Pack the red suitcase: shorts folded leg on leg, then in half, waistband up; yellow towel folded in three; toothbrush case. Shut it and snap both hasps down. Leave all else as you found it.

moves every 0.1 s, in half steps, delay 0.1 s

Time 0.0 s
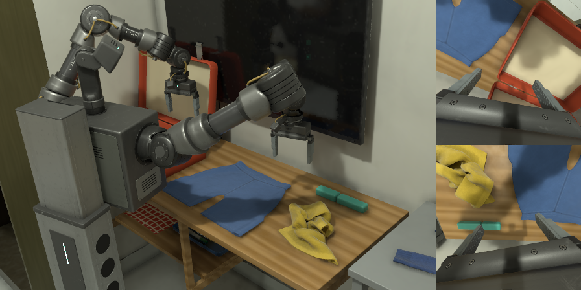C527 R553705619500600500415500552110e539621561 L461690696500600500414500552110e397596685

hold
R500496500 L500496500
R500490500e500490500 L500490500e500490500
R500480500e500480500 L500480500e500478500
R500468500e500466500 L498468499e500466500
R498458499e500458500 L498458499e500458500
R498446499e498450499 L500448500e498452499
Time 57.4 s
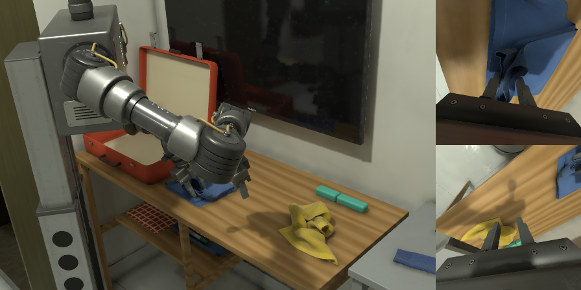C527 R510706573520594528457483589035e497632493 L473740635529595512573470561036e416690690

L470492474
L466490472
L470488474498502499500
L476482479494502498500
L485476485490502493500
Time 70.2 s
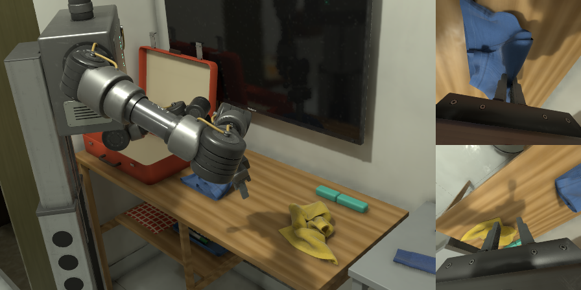C527 R510706573520594528457483589035e497632493 L492725660526596500574480564008e404693666

hold
hold
hold
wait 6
L508482508503500493500
L514466513503500488500
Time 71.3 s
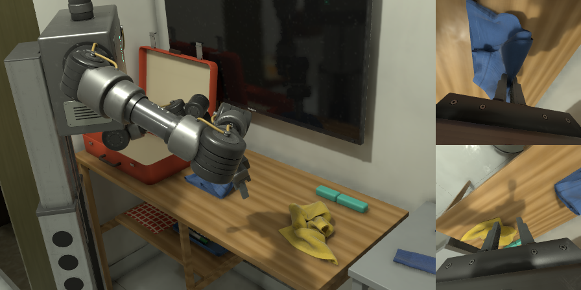C527 R510706573520594528457483589035e497632493 L493723661529596501573477564008e403693667

L518454519504498486500
L517458516504498491500
L516460518508498492500
L516464518507500494500
L516464518505500493500
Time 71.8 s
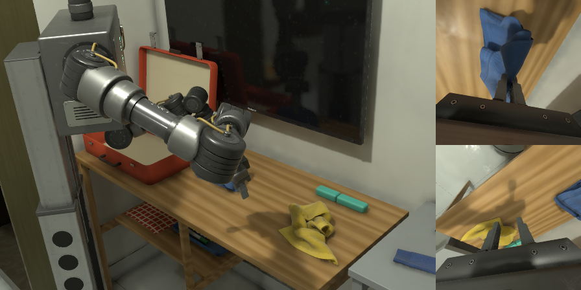C527 R510706573520594528457483589035e497632493 L496714664536593504571469564008e406693669

L514466517504500495500
L513470516504498495500
L511474515506498496500
L512476514504498495500
L511478511504500495500
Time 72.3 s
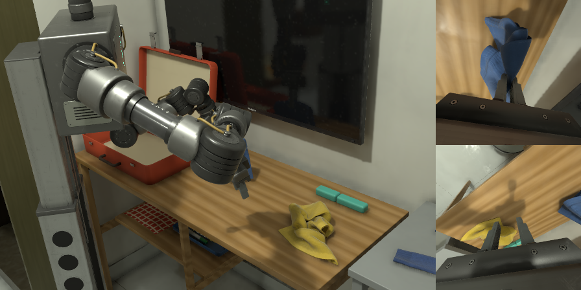C527 R510706573520594528457483589035e497632493 L500707668540591509569464563008e411693672

hold
L503494503
hold
hold
hold
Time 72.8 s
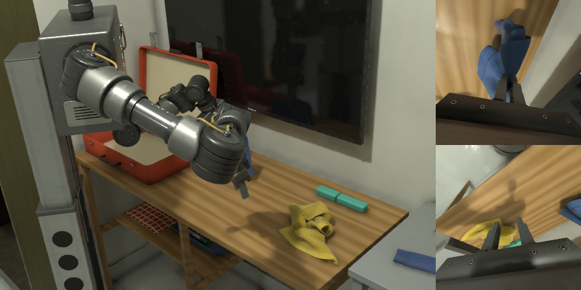C527 R510706573520594528457483589035e497632493 L501704670542590510568462562008e412693673

hold
L498498499
R500490500e504484502 L498488499e499488493
R500472500e504468502 L498472499e499472493
R500452500e504452502 L500454500e503456493
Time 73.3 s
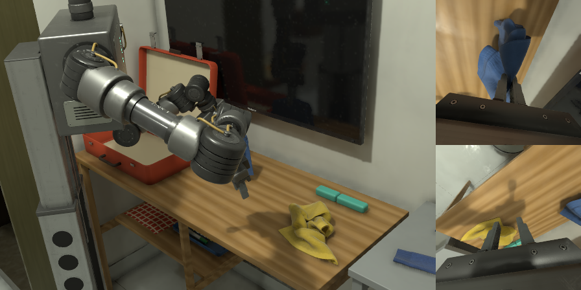C527 R510705573520594528457483589035e498629494 L501703670542590510568462562008e412691672

R497442501e504446502 L500442500e506452496
R497442501e504446502 L500440500e507452494
R500448500e502450501 L500446500e503452499
R501454498e500454500 L500454500e499452502
R501460498e498458499 L500460500e496452505
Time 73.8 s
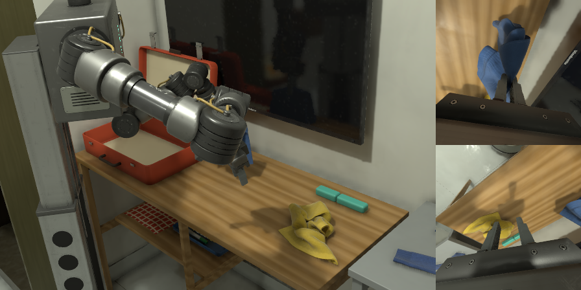C527 R510692574520594528457483589035e498617494 L501691670542590510568462562008e413680671

R500472500e496466500 L500470500e492458508
hold
hold
hold
R500498500 L500498500
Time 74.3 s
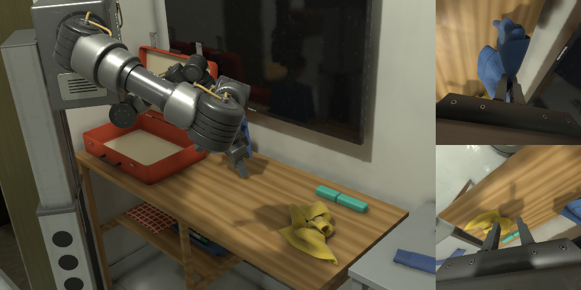C527 R510688574520594528457483589035e498613494 L501686670541590510568462562008e412674672

hold
hold
hold
hold
hold
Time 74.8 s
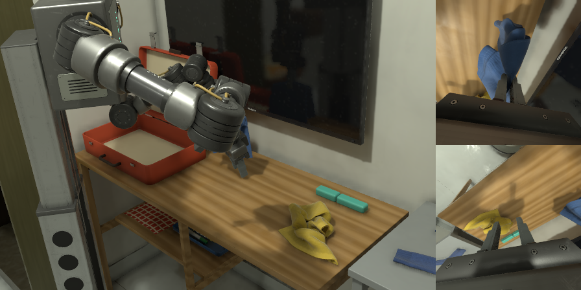C527 R510687574520594528457483589035e498613494 L501686670542590510568462562008e412674672

hold
hold
hold
hold
hold
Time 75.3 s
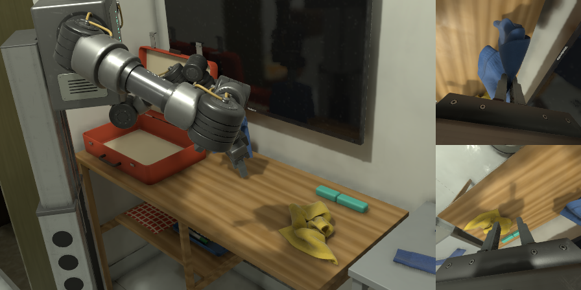C527 R510687574520594528457483589035e498613494 L501686670541590510568462562008e412674672

hold
hold
hold
hold
hold
hold
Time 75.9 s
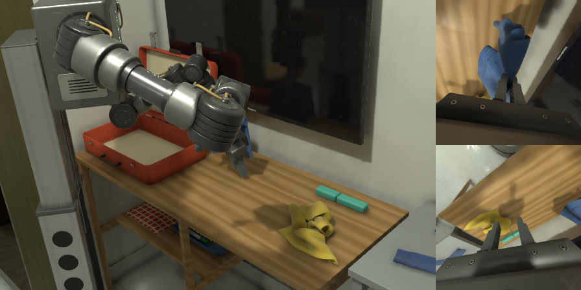C527 R510687574520594528457483589035e498613494 L501686670541590510568462562008e412674672

hold
L500496496501504498500
L498492488503508499500
L499488482503514497500
L498486480506516496500
L498484475506520496500
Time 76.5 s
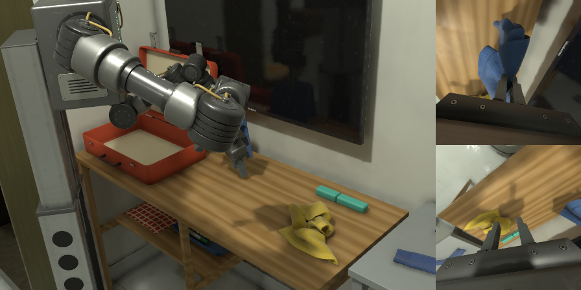C527 R510687574520594528457483589035e498613494 L501684667543590509572460556008e412674671

L498484475506522496500
L498482473506524496500
L498482473507522494500
L498482473507520494500
L498484475506520496500
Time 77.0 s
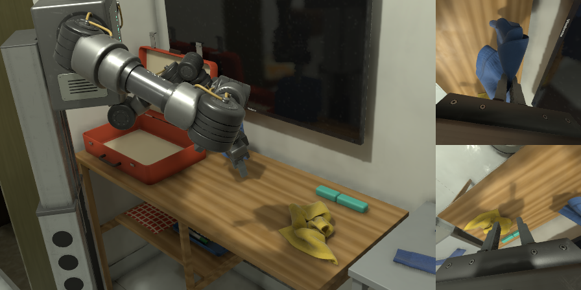C527 R510687573520594528457483589035e498613494 L501681661548588506579454541008e411674669

L498488480505516498500
L498490484503514497500
L499494491
hold
hold
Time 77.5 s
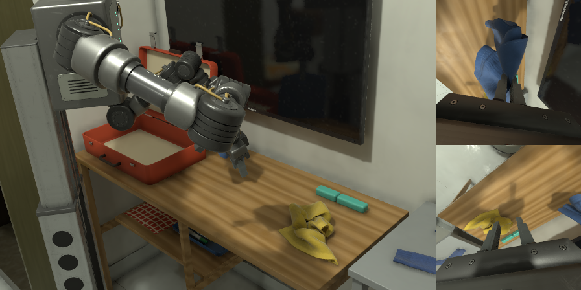C527 R510687573520594528457483589035e498613494 L500679658550587503582452532008e411674668

hold
hold
B500500504
B500500512
B500500524
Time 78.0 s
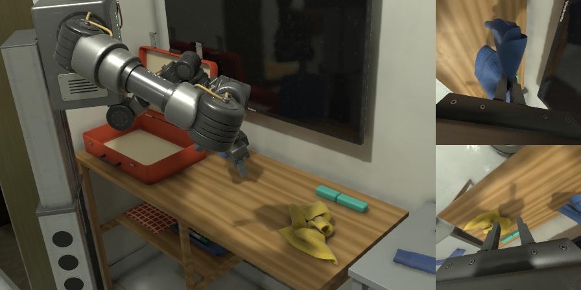C527 R510687574520594528457483589035e498613494 L500679658550587504581452532008e411674668

B500500536
R500500504 L498500504 B500500547
B500500556
L498498504 B500500564
B500500572
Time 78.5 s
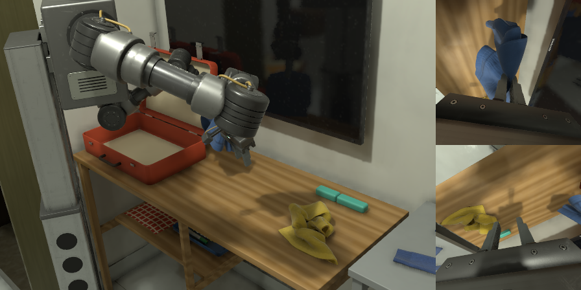C527 R513687595515594531442483580035e516613514 L489679676548587512575452546008e399674669

R499498502 B500500578
L497500501 B500500581
B500500584
B500500584
B500500583
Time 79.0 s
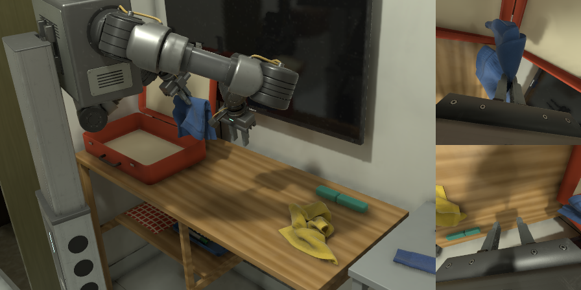C527 R510687629505594534422483560035e536613552 L463679699543587525558452566008e379674667

B500500580
B500500575
B500500569
B500500562
R501500498 L501498498 B500500553
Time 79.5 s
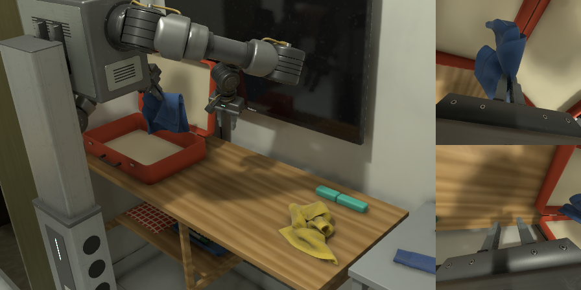C527 R499687658496594534409483537035e544613590 L436679713535587536539452578007e363674660

B500500542
L503498499 B500500531
R502500496 B500500520
B500500508
R502500496 L503498497
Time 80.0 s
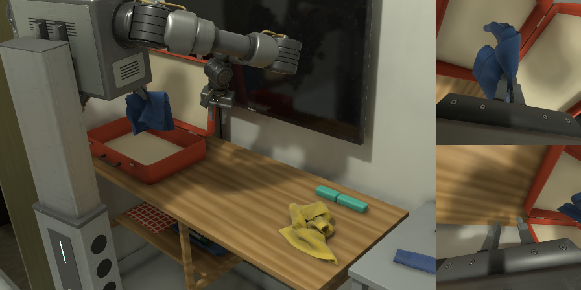C527 R494687667493594534406483528035e544613604 L425679717531587539531452582007e357674657

hold
L501500498
hold
L497500501
hold
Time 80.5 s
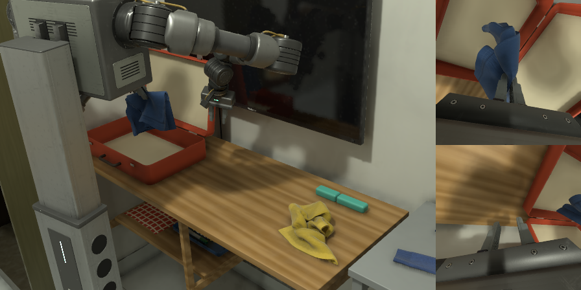C527 R494687667493594534406483528035e544613604 L425679717531587539531452582007e357674657

hold
hold
hold
hold
hold
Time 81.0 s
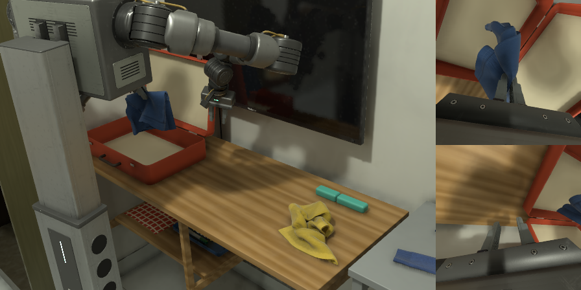C527 R494687667493594534406483528035e544613604 L425679717531587539531452582007e357674657

hold
hold
hold
hold
hold
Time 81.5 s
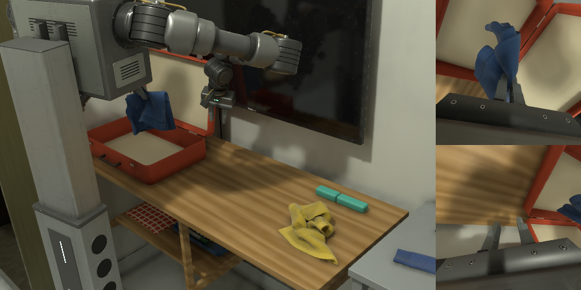C527 R494687667493594534406483528035e544613604 L425679717531587539531452582007e357674657

hold
hold
hold
hold
hold
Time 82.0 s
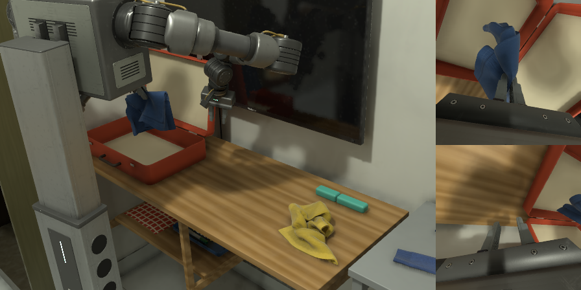C527 R494687667493594534406483528035e544613604 L425679717531587539531452582007e357674657

hold
hold
hold
L485500504501502503500
L469502511500506504500
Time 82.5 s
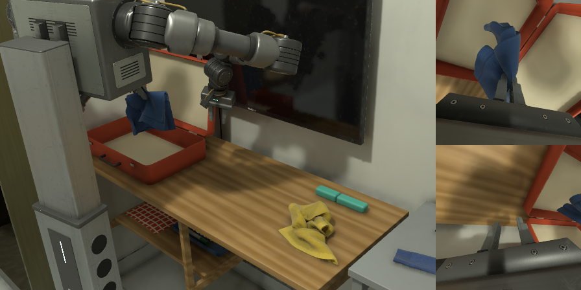C527 R494687667493594534406483528035e544613604 L425679717531587539532452582007e357674657

L457502514502508505500
L455504513502508505500
L454504515502506505500
L454506515501508507500
L456508516503508508500
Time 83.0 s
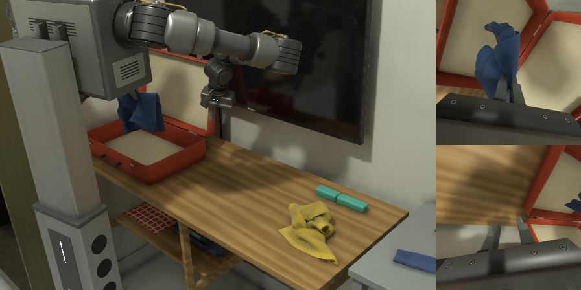C527 R494687667493594534406483528035e544613604 L414680720530588538539453579007e356674651

L454512517502510510500
L455514518503510508500
L456516516501510507500
L458518517502510510500
L459520515502510510500
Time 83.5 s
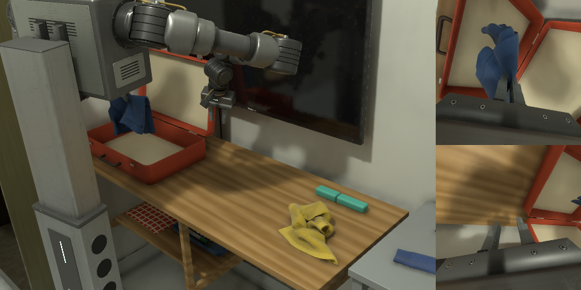C527 R494687667493594534406483528035e544613604 L404683724527589537549455575007e355674647

L462522517502510510500
L464524513502510510500
L469524513502512510500
L471526512502512510500
L476528510502512510500
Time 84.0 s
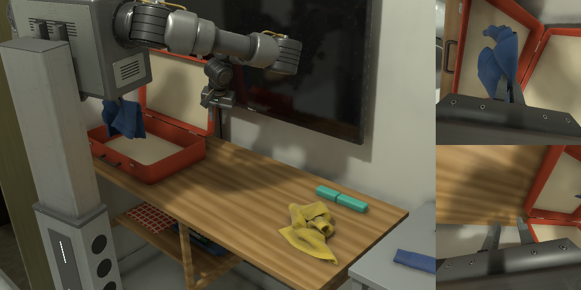C527 R494687667493594534406483528035e544613604 L396689727524590536559458569007e354674644

L481530509504512510500
L487532505502512510500
L492534503502512510500
L497540501499508508500
L499542502
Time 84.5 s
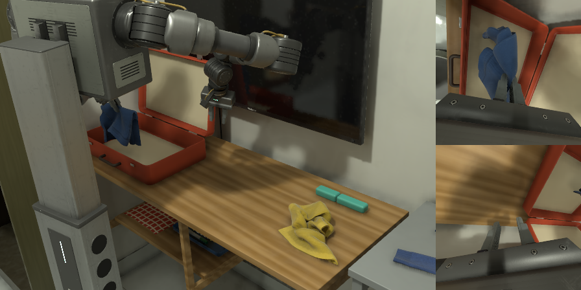C527 R494687667493594534406483528035e544613604 L393697729519592535568462563007e350674644

L500530500
L500514500
L500500500500500500500
L500498500
hold
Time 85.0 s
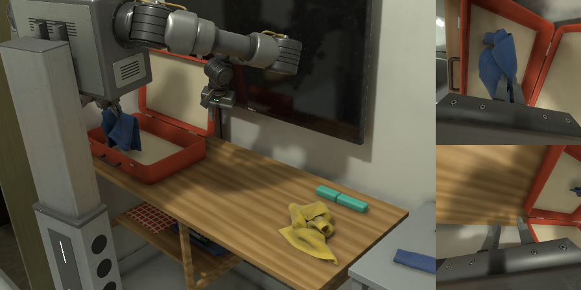C527 R494687667493594534406483528035e544613604 L393701729519592534568462563007e350674644

hold
hold
hold
hold
hold
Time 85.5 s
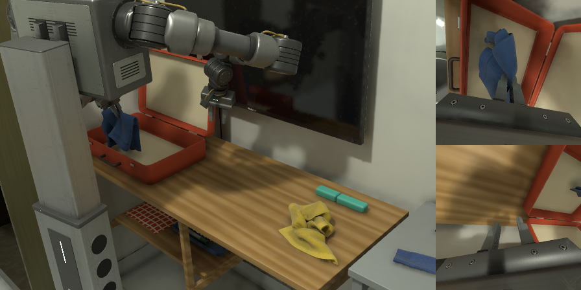C527 R494687667493594534406483528035e544613604 L393701729519592534568462563007e350674644

hold
hold
hold
hold
hold
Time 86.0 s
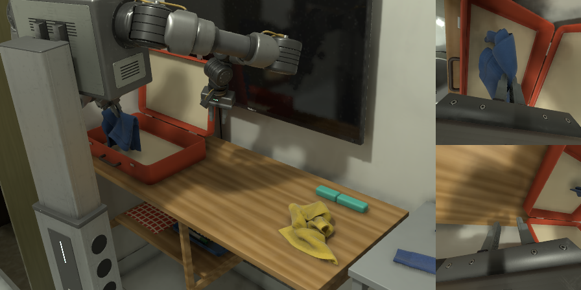C527 R494687667493594534406483528035e544613604 L393701729519592534568462563007e350674644

hold
hold
hold
hold
hold
hold
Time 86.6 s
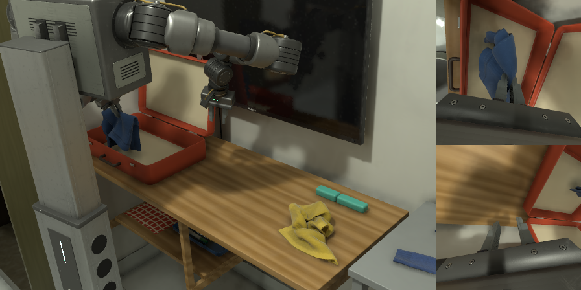C527 R494687667493594534406483528035e544613604 L393701729519592534568462563007e350674644

L498500499
L494500493497500503500
L488502488493500506500
L484504487492500509500
L486508487492500509500
L489510489491500511500
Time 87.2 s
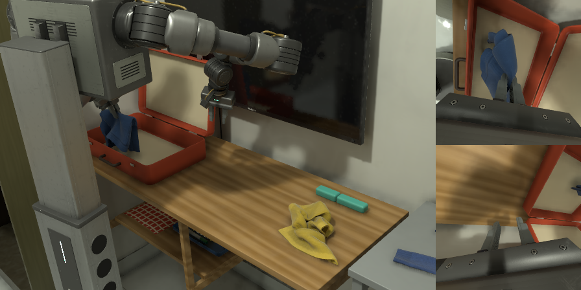C527 R494687667493594534406483528035e544613604 L391702727515594530570469565007e347674645

L492514492489500511500
L497522497490500509500
L502532501489500506500
L508536506492500503500
L513536510493500501500
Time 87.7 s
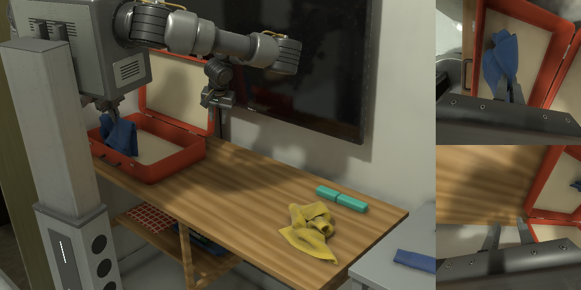C527 R494687667493594534406483528035e544613604 L391708726509597522571478567007e347674649

L519530517
L525524524
L531518530
L532518531
L534518532502500501500
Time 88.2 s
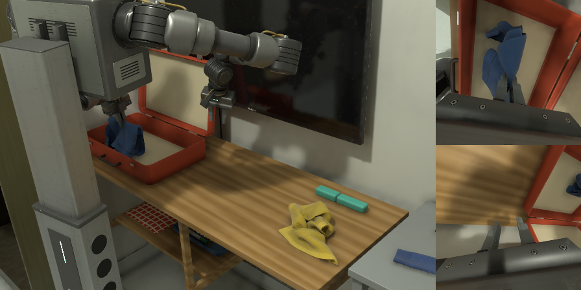C527 R494687667493594534406483528035e544613604 L396714732508597521571479567007e351675656

L534520532
L532520531503500499500
L532520531503500497500
L533520529
L532520531504500500500
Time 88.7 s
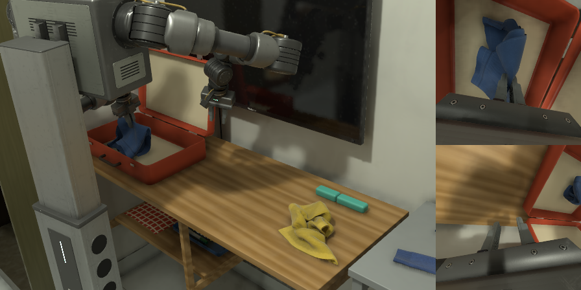C527 R494687667493594534406483528035e544613604 L404719739509597523571478567007e354674664

L531522529
L529524528503500497500
L528526527503500497500
L528528525
L527528524504500500500
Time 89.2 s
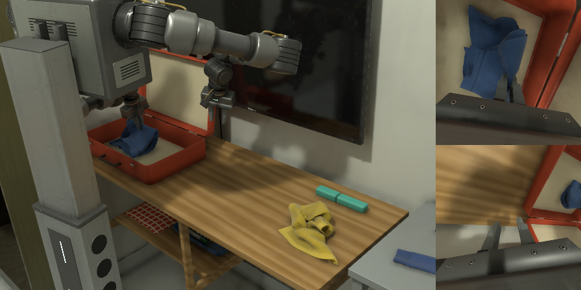C527 R494687667493594534406483528035e544613604 L411725746510596525571475566007e357673671

L525530524
L521530522503500499500
L520530519
L519528517503500499500
L518526514
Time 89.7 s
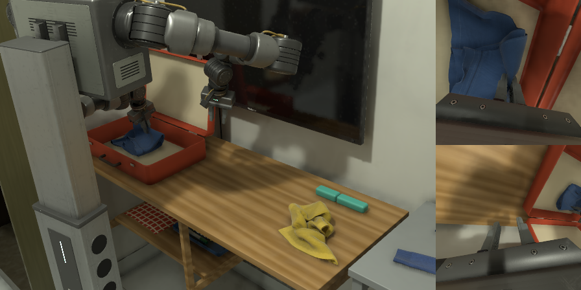C527 R494687667493594534406483528035e544613604 L416731751510596527570474566007e360672676

L511518509503500499500
hold
hold
hold
hold
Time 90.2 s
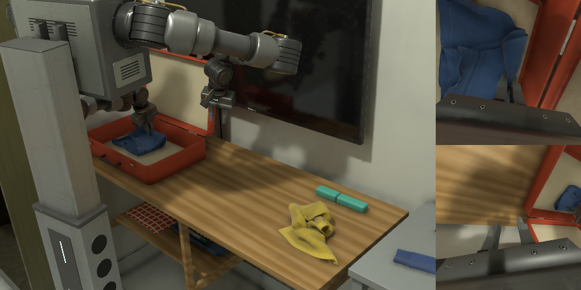C527 R494687667493594534406483528035e544613604 L418734752510595528570473566007e362671678

L500506500
L501514503498502499500
L505520504497502501500
L505522504497500501500
L505522504497500501500
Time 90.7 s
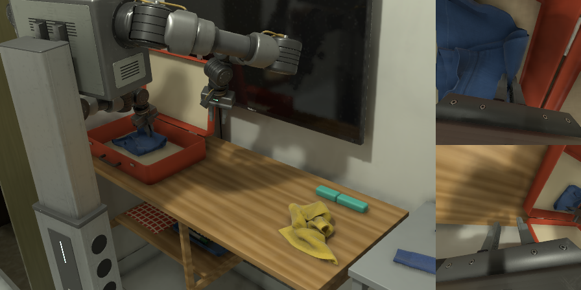C527 R494687667493594534406483528035e544613604 L418738753510596527571474566007e363670680

L503520503497500501500
hold
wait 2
L501500498500500500529
L500498500
L500494500
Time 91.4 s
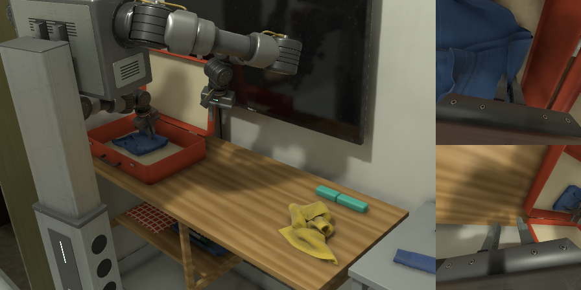C527 R494687667493594534406483528035e544613604 L419740753510596526571475566007e365670681

L500490500
L498480499
L498470499
L496460498
L497450497
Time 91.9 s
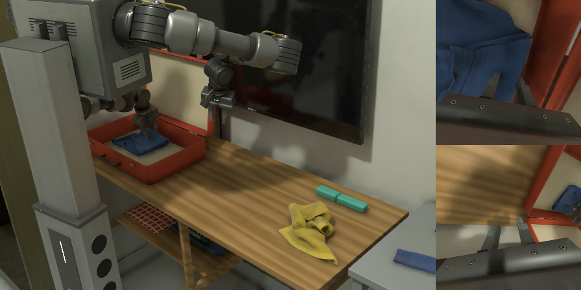C527 R494687667493594534406483528035e544613604 L419736753510596526571475566036e364670680

L493442495501500498500
L492438492503500497500
L490434487503500497500
L488434482503500497500
L485434478503500497500
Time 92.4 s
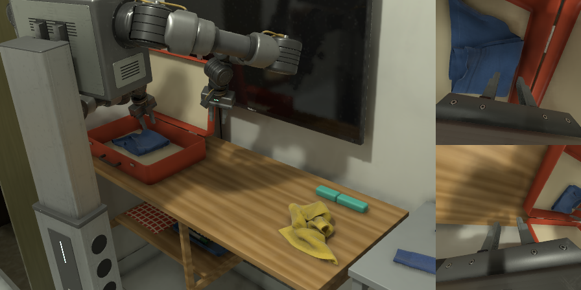C527 R494687667493594534406483528035e544613604 L417723752511596527570473566036e361671677

L482440475503500497500
L483444473503500497500
L481452472502500496500
L484458476502500496500
L486468481
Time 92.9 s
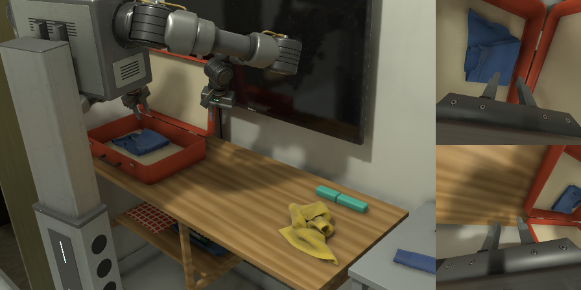C527 R494687667493594534406483528035e544613604 L414709746514594530570469565036e357673671

L494480489503500499500
hold
L500500500500500500500
L500502500
hold
